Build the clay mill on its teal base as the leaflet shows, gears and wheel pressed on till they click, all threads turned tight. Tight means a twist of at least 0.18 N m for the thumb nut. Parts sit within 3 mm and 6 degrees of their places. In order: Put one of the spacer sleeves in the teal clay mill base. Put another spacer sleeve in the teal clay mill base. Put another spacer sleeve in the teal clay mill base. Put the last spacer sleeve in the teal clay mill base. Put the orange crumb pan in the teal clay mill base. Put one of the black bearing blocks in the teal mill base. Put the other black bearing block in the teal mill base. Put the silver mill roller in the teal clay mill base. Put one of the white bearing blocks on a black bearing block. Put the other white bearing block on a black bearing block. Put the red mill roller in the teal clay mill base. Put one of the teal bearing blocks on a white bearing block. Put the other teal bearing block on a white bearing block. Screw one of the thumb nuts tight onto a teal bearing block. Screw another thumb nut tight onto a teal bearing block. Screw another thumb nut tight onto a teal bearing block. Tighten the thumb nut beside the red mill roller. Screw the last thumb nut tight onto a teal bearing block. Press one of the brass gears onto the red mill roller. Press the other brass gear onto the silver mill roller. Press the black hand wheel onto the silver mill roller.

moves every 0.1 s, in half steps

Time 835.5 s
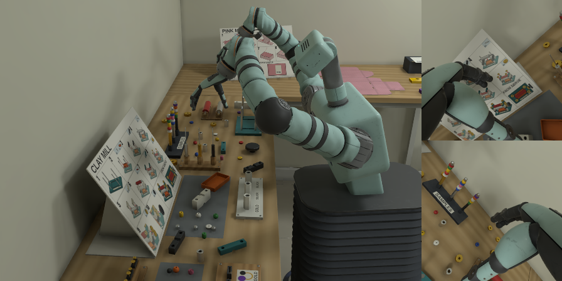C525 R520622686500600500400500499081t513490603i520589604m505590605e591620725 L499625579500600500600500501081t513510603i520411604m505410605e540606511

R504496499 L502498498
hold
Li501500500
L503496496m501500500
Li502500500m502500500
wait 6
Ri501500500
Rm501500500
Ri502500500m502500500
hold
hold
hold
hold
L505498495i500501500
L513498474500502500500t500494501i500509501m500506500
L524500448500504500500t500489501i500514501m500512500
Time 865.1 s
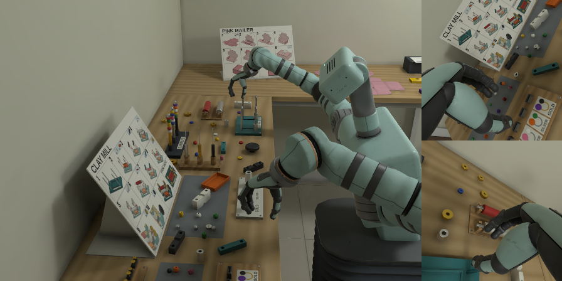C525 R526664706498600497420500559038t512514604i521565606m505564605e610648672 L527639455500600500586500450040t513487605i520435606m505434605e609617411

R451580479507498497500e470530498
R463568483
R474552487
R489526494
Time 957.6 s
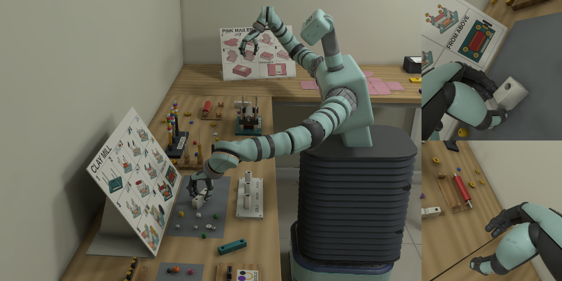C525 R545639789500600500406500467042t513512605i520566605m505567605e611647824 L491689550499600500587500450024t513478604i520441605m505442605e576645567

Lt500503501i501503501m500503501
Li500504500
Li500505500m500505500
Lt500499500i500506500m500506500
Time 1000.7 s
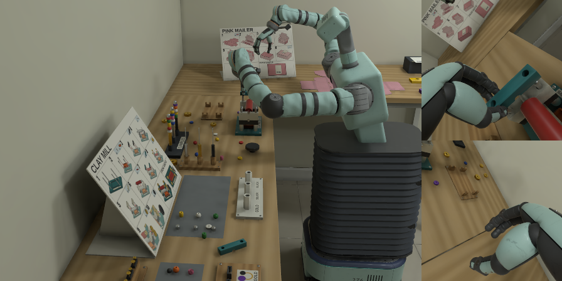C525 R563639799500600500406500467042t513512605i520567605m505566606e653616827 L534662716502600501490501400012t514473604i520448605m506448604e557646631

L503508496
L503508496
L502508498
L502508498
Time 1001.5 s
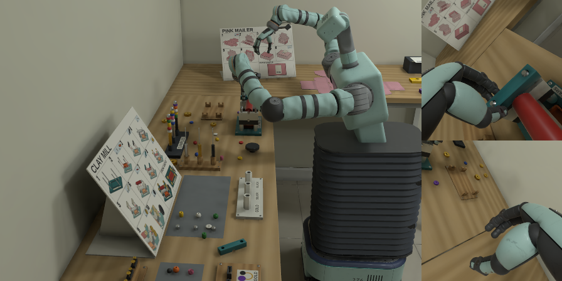C525 R563639799500600500406500467042t513512605i520567605m505566606e653616827 L534668715501600501490501400012t514473604i520448605m506448604e557649630

L500508498
L500506498
L502502498
hold
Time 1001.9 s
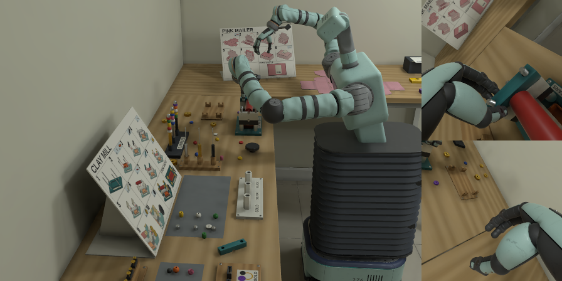C525 R563639799500600500406500467042t513512605i520567605m505566606e653616827 L534669715501600501490501400012t514473604i520448605m506448604e557650630

hold
Lt503476490m499511496
Lt501488496i499507498m499506498
L503496496t500501500i500499500m500500499
L503494496m500499500
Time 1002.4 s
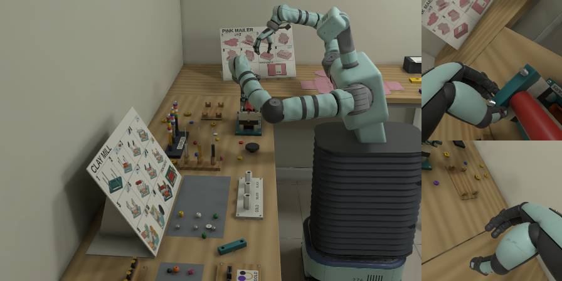C525 R563639799500600500406500467042t513512605i520567605m505566606e653616827 L534669715501600501490501400014t514474604i521447605m506448605e557650630

Lt500501500i500498500m500498500
L500494498t500501500i500498500m500498500
L500492498t500503500i500497500m500497500
L502482498t500509500i500492500m500491500
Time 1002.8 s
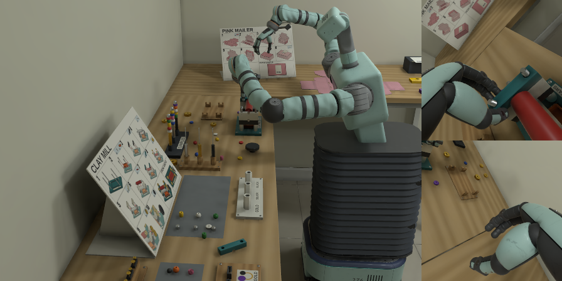C525 R563639799500600500406500467042t513512605i520567605m505566606e653616827 L534668715501600501490501400019t514476604i521445605m506445605e557650630

L503470494t499510500i500491500m500491500
L506450477500498500500
L508438455500492500500
L512452425500484500500
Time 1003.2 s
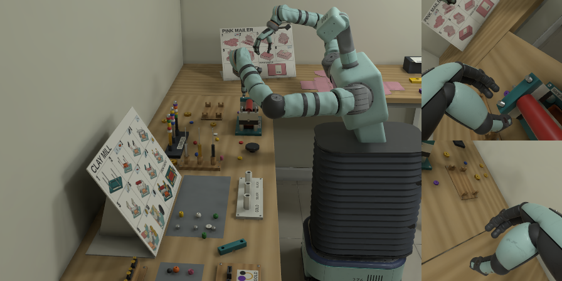C525 R563639799500600500406500467042t513512605i520567605m505566606e653616827 L534659711501600501493501400037t513485604i521436605m506436605e558644626

L516476403500478500500
L516492393500474500500
L516500393498474500500
L518506395498474500500
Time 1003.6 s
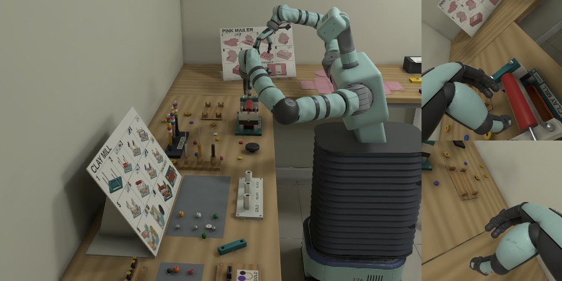C525 R563639799500600500406500467042t513512605i520567605m505566606e653616827 L537656689500600501511501401038t513486604i521436605m506436605e566642605

L518510395498474500500
L516512395498474500500
L515514397498474500500
L514514413500478500500
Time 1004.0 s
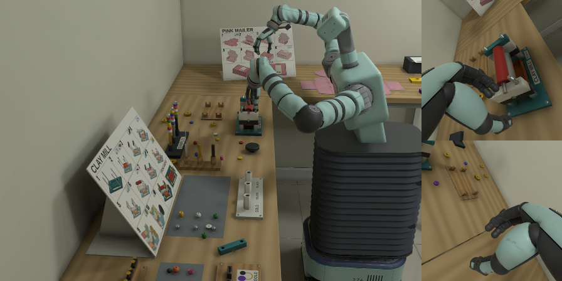C525 R563639799500600500406500467042t513512605i520567605m505566606e653616827 L541659667500600500531500405038t513486604i521436605m506436605e582641585

L510510437500484500500
L506504467
L502500490498498498500
hold
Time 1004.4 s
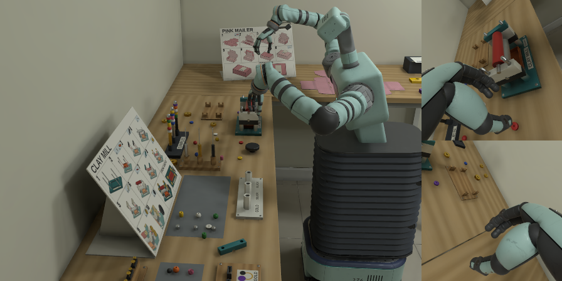C525 R563639799500600500406500467042t513512605i520567605m505566606e653616827 L542661658500600500538500407038t513486604i521436605m506436605e589639579

hold
hold
hold
B500502500
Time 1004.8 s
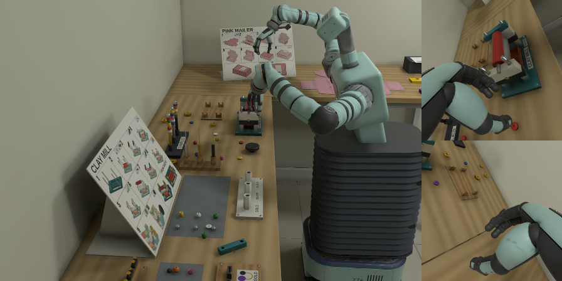C525 R563639799500600500406500467042t513512605i520567605m505566606e653616827 L542661658500600500538500407038t513486604i521436605m506436605e589639579

B501507500
B503514500
B505521501
B506528501
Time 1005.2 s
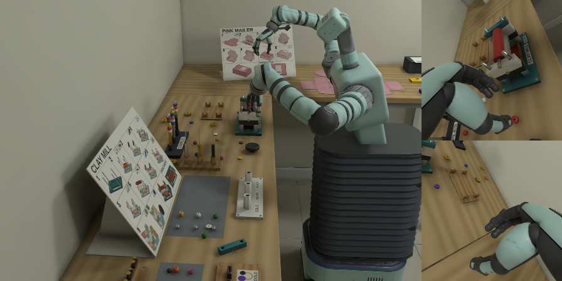C525 R562639794500600500406500467042t513512605i520567605m505566606e650616822 L540661653500600500538500407038t513486604i521436605m506436605e588639574

B507536501
B508542501
B509548501
B510553501
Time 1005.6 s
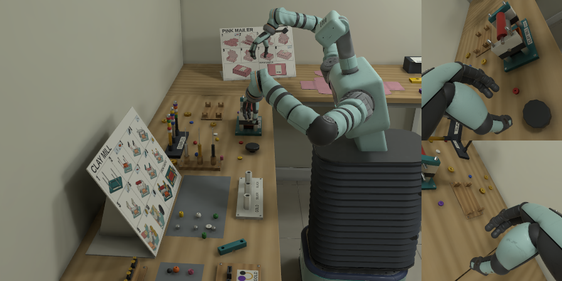C525 R556639776500600500406500466042t513512605i520567605m505566606e645616804 L535661635500600500538500408038t513486604i521436605m506436605e583639556

B512557502
B513561502
B513564502
B513567502
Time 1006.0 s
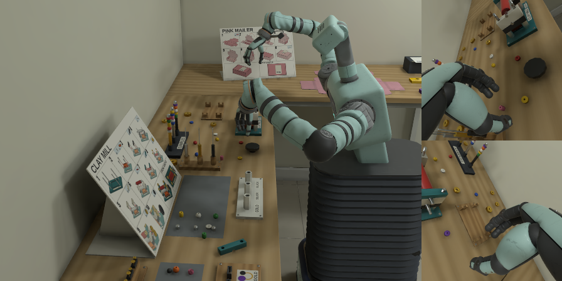C525 R547639749500600500406500466042t513512605i520567605m505566606e636616778 L527661608500600500539500408038t513486604i521436605m506436605e576639530

B514569502
B514570502
B514569502
B514568502
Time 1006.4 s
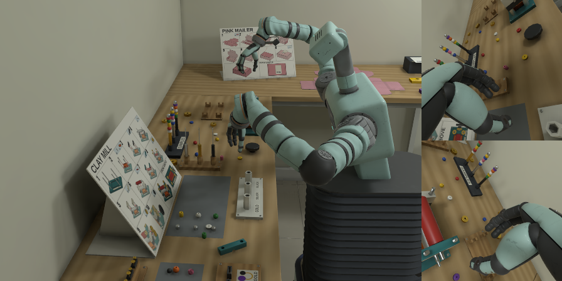C525 R538639718500600500406500465042t513512605i520567605m505566606e627616748 L519661577500600500539500408038t513486604i521436605m506436605e567639500

B513567502
B513565501
B512562501
B511558502
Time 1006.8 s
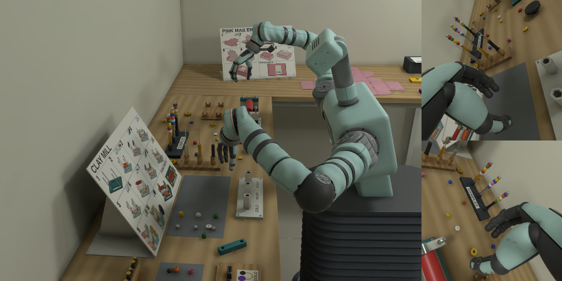C525 R530639690500600500406500465042t513512605i520567605m505566606e619616720 L511661548500600500540500408038t513486604i521436605m506436605e560639471

B511553502
B510548501
B508542501
B507536501
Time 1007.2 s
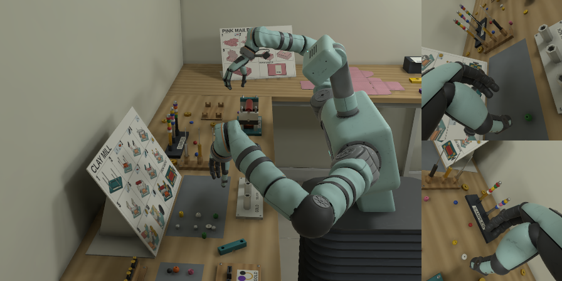C525 R523639668500600500407500465042t513512605i520567605m505566606e612616699 L505661527501600500540500408038t513486604i521436605m506436605e555639450

B506529501
B505522501
B503515500
B501507500
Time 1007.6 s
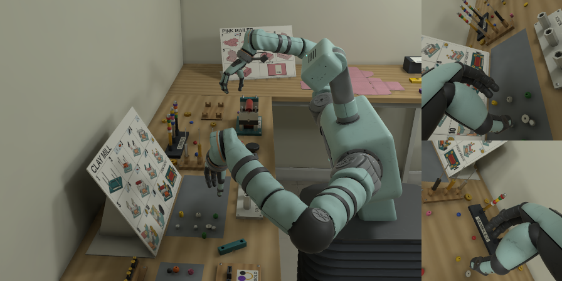C525 R520639657500600500407500464042t513512605i520567605m505566606e609616688 L502661516500600500540500408038t513486604i521436605m506436605e552639439

hold
hold
hold
hold
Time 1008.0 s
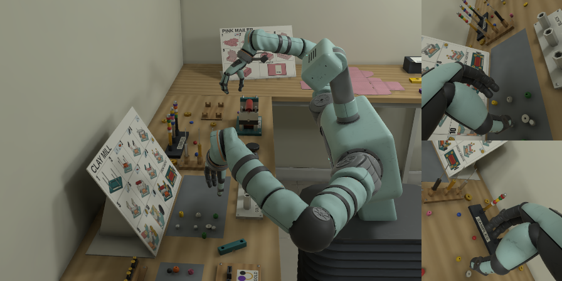C525 R520639658500600500407500464042t513512605i520567605m505566606e609616688 L502661517500600500540500408038t513486604i521436605m506436605e552639439

hold
hold
hold
L502498500
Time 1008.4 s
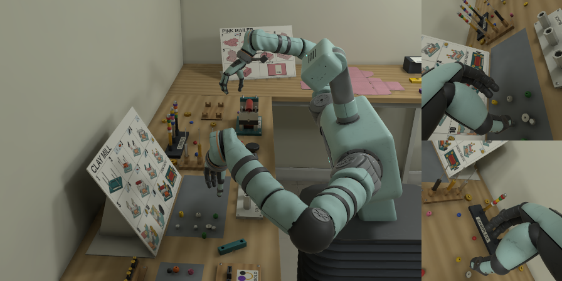C525 R520639658500600500407500464042t513512605i520567605m505566606e609616688 L502661516500600500540500408038t513486604i521436605m506436605e552639439

L498504502500496500500
L493510497500492502500
L499518463500492502500
L510524427500494500500
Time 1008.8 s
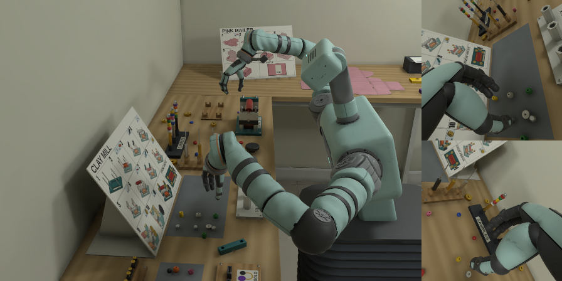C525 R520639658500600500407500464042t513512605i520567605m505566606e609616688 L501664513500600500544500410038t513486604i521436605m506436605e555639437

L517530410
L517538412
L512554423
L509566439
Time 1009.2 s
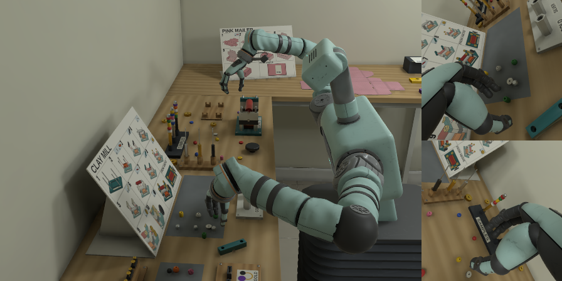C525 R520639658500600500407500464042t513512605i520567605m505566606e609616688 L504673495500600501545501411038t513486604i521436605m506436605e572633431

L507562465
L505550485
L503528494
hold
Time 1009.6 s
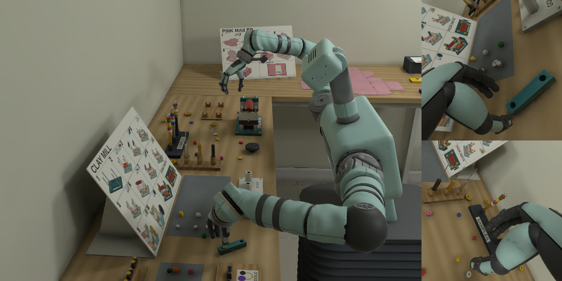C525 R520639658500600500407500464042t513512605i520567605m505566606e609616688 L504685490500600500545500411038t513486604i521436605m506436605e575632430

hold
hold
hold
L513518505t500497501i499503500m499502501
L523536508t500495501i499505500m499504501
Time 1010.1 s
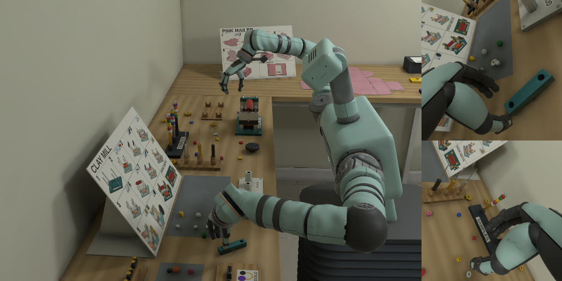C525 R520639658500600500407500464042t513512605i520567605m505566606e609616688 L505687490500600500545500411037t513486604i520436605m506436605e575632430

L517534505t500495500m500504500
L508524501t500495499
L502512500t501486497i500507499m500507498
Lt500496499i500502499m500502499
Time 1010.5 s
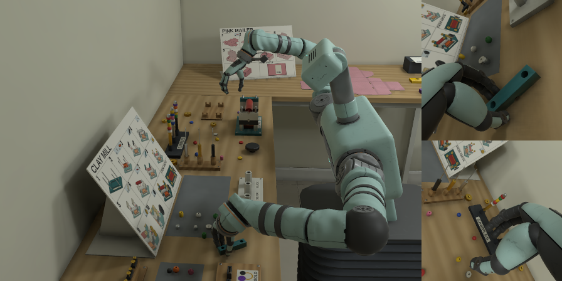C525 R520639658500600500407500464042t513512605i520567605m505566606e609616688 L507693491500600500545500411023t513478604i520442605m506441605e575633430

Lt500503501i500499501m500500501
Li500497500
Lt499501501i500501501m500501501
Lt500496500i500505500m500505500
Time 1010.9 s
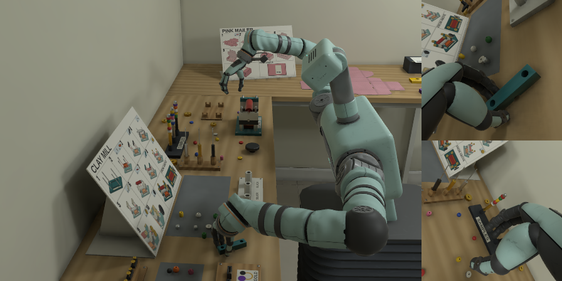C525 R520639658500600500407500464042t513512605i520567605m505566606e609616688 L507693491500600500545500411025t513479605i520442605m506442606e575633430

Lt500494500m500506500
Lt500495500i500506500m500506500
Lt500496500i500506500m500506500
Lt500499500i500501500m500501500
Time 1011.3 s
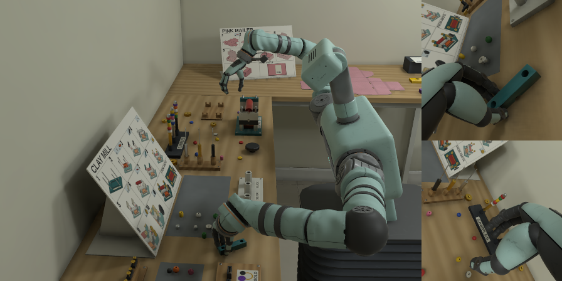C525 R520639658500600500407500464042t513512605i520567605m505566606e609616688 L507693491500600500545500411015t513475605i520447606m506448606e575633430

Lt501488496i499505498m499505497
Lt502477491i498509496m499510495
Lt503470486i498514494m499514493
Lt503472487
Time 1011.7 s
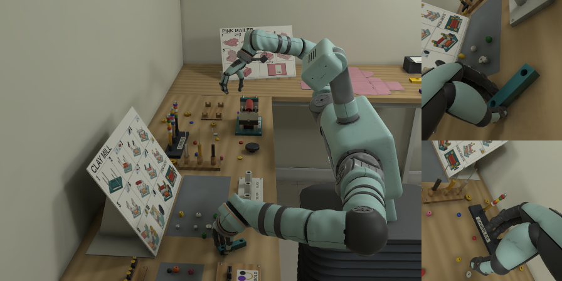C525 R520639658500600500407500464042t513512605i520567605m505566606e609616688 L507693491500600500545500411012t513473604i519448605m505448605e575634430

Li498515494m499515493
hold
hold
L502484498
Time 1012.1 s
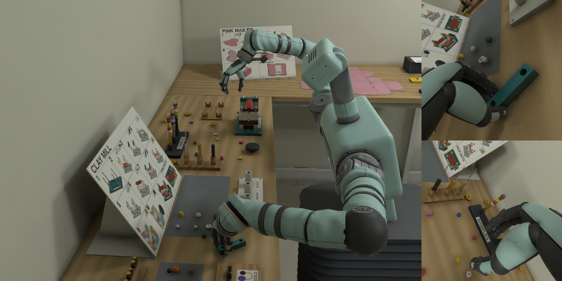C525 R520639658500600500407500464042t513512605i520567605m505566606e609616688 L507693491500600500545500411012t513473604i519448605m504448605e575634430

L503470505
L510460534500508500500
L516456566500516500500
L517454583500518500500
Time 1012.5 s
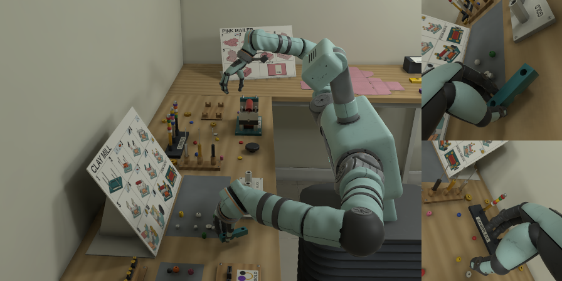C525 R520639658500600500407500464042t513512605i520567605m505566606e609616688 L509685499500600500540500408012t513473604i519448605m504449605e572636430

L518454589500518500500
L520454591500520500500
L521454593502520500500
L519456593502520500500
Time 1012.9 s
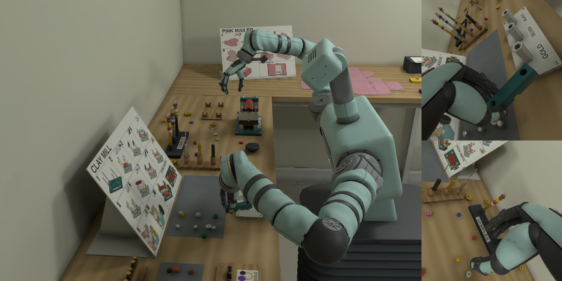C525 R520639658500600500407500464042t513512605i520567605m505566606e609616688 L512676519500600499526499404012t513473604i519448605m504449605e556644436

L520456591502520500500t502473487m501514493
L521456593502520500500
L520458589502518500500
L517464574500516500500
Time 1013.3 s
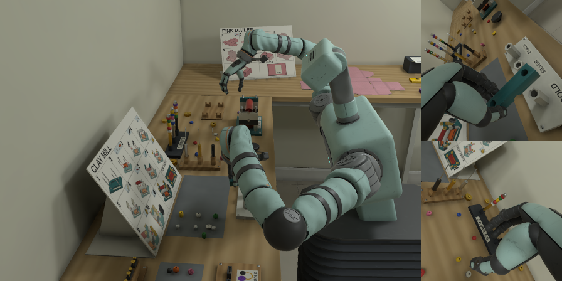C525 R520639658500600500407500464042t513512605i520567605m505566606e609616688 L516667539500600499512499401012t513473604i519448605m506448605e538645450

L514472556502512500500
L509484528502506500500
hold
hold
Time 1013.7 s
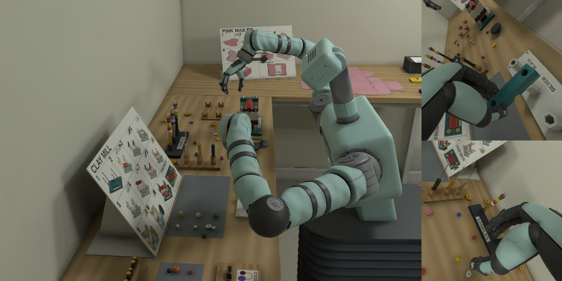C525 R520639658500600500407500464042t513512605i520567605m505566606e609616688 L518664547500600499506499400012t513473604i519448605m506448605e533643457

hold
hold
B500495500
B500488500
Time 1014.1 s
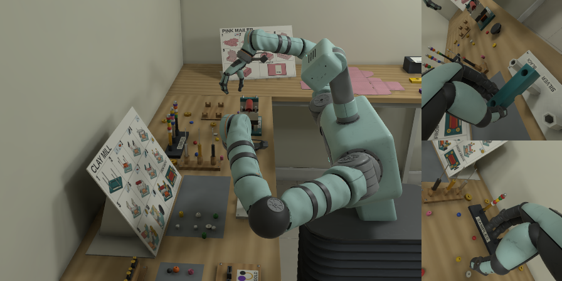C525 R520639658500600500407500464042t513512605i520567605m505566606e609616689 L518664547500600500506500400012t513473604i519448605m506448605e533643457

B500479499
B500470499
B500462499
B500455498
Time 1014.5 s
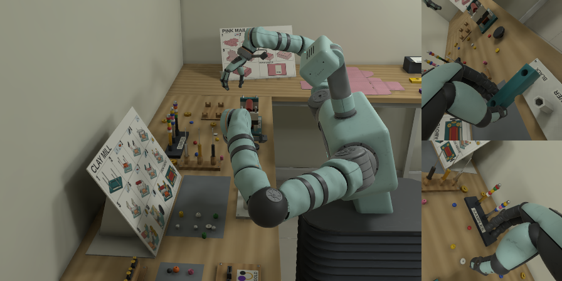C525 R521639671500600500406500465042t513512605i520567605m505566606e610616701 L519664559500600500506500400012t513473604i519448605m506448605e533643470

B501448498
B501442498
B500438498
B500435498
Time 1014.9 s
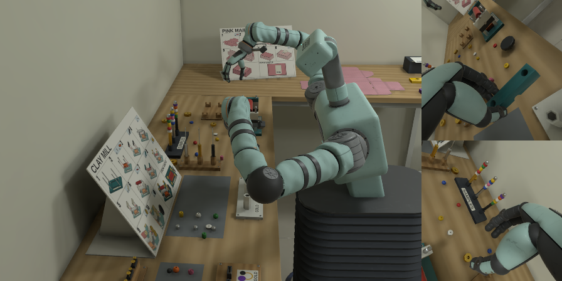C525 R523639696500600500406500465042t513512605i520567605m505566606e613616726 L520664585500600500505500400012t513473604i519448605m506448605e534643495

B500433498
B500431497
B500431497
B501432498
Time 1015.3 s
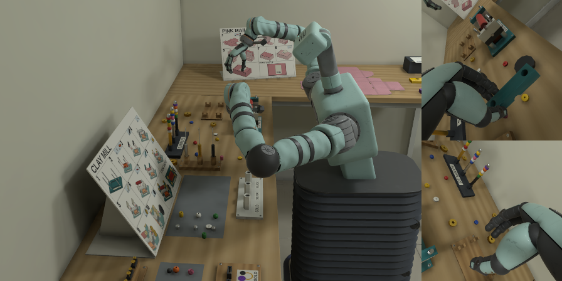C525 R527639727500600500406500466042t513512605i520567605m505566606e616616756 L523664616500600500505500400012t513473604i519448605m506448605e536643526

B501434498
B500438498
B500442498
B500448498
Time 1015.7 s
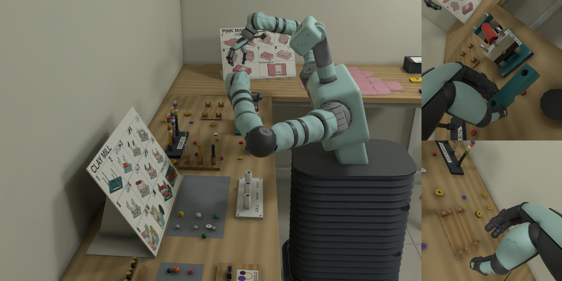C525 R530639756500600500406500466042t513512605i520567605m505566606e619616784 L525664645500600499504499400012t513473604i519448605m506448605e538643554

B500454498
B500462498
B500470499
B500478500
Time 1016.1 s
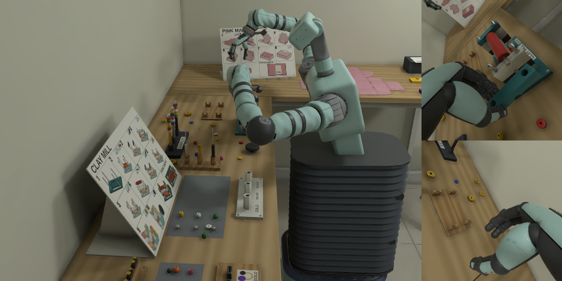C525 R532639774500600500406500467042t513512605i520567605m505566606e621616801 L527664663500600499503499400012t513473604i519448605m506448605e539643571

Lt501473487 B500486500
hold
hold
hold
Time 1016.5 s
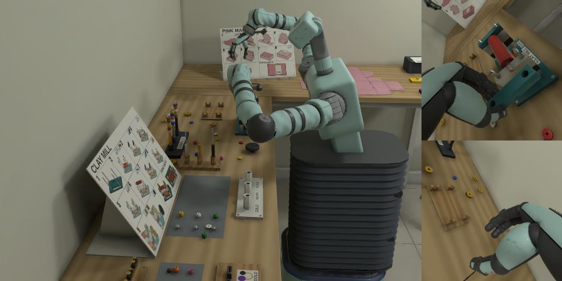C525 R532639777500600500406500467042t513512605i520567605m505566606e621616805 L527664666500600500503500400012t512473604i519448605m506448605e540643575

hold
hold
hold
hold
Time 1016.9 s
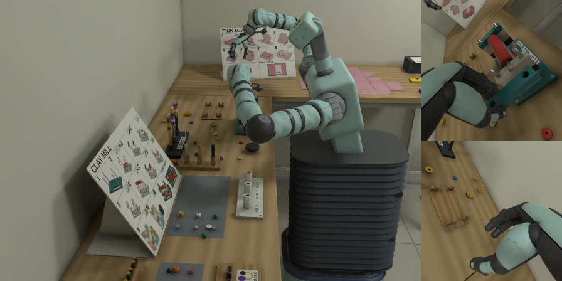C525 R532639777500600500406500467042t513512605i520567605m505566606e622616804 L527664666500600500503500400012t512473604i519448605m506448605e539643575

hold
L502496500
L507488516500504500500
L512480535500508500500t504473488
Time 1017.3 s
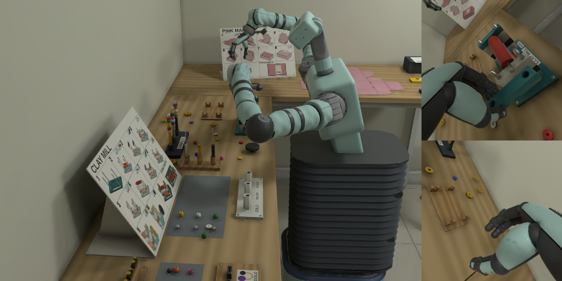C525 R532639777500600500406500467042t513512605i520567605m505566606e622616804 L528663667500600500502500400012t512473604i519448605m506448605e538643577

L514476557500512500500
L515476570502516500500
L515488560502514500500
L513504539502510500500
